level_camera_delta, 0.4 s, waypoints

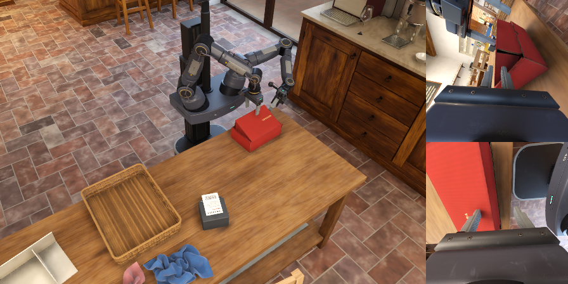R 222 1225 1492, 0 100 0, -59 0 81, 75. L 340 1245 1530, -54 13 -83, -20 94 28, 18. Base. Camera 2112, 0 71 71, 100 0 0

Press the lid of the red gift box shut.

R495535505501501499499 L554464544500501500500 B500500500
